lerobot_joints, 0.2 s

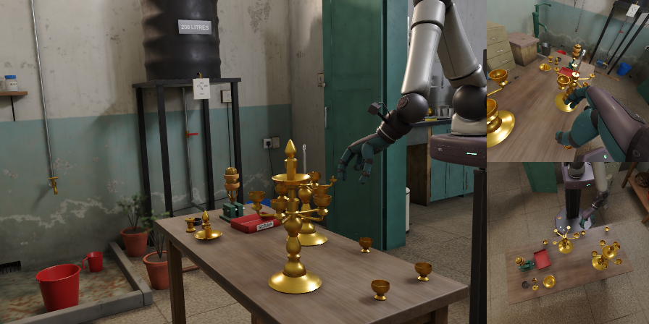R joints -6 32 15 119 99 -49 -7, 513 21 226, 40 7 -92, 18 -98 1, 56, tips 14 11 124, 24 83 125, 6 83 125, -10 40 65, -21 39 60. Torso joints 735. Base. Camera 1190 1015 462, -34 -93 -15, -94 35 -5
{"j1.pos": -5.9, "j2.pos": 31.6, "j3.pos": 15.2, "j4.pos": 119.2, "j5.pos": 98.8, "j6.pos": -48.7, "j7.pos": -7.1, "grip.pos": 59, "thumb_x.pos": 14.5, "thumb_y.pos": 11.4, "thumb_z.pos": 124.5, "index_x.pos": 23.7, "index_y.pos": 82.8, "index_z.pos": 125.4, "middle_x.pos": 6.4, "middle_y.pos": 82.7, "middle_z.pos": 125.3, "ring_x.pos": -9.8, "ring_y.pos": 39.8, "ring_z.pos": 65.5, "little_x.pos": -21.4, "little_y.pos": 39.1, "little_z.pos": 59.7, "t1.pos": 735.3, "forward.pos": 0.0, "left.pos": 0.0, "turn_left.pos": 0.0}

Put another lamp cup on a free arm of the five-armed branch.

{"j1.pos": -13.4, "j2.pos": 36.2, "j3.pos": 17.0, "j4.pos": 122.8, "j5.pos": 91.5, "j6.pos": -50.0, "j7.pos": 4.2, "grip.pos": 63, "thumb_x.pos": 15.5, "thumb_y.pos": 8.7, "thumb_z.pos": 124.5, "index_x.pos": 23.7, "index_y.pos": 84.3, "index_z.pos": 125.4, "middle_x.pos": 6.3, "middle_y.pos": 83.8, "middle_z.pos": 125.3, "ring_x.pos": -9.9, "ring_y.pos": 39.9, "ring_z.pos": 65.2, "little_x.pos": -21.0, "little_y.pos": 39.4, "little_z.pos": 58.8, "t1.pos": 735.2, "forward.pos": 0.0, "left.pos": 0.0, "turn_left.pos": 0.0}
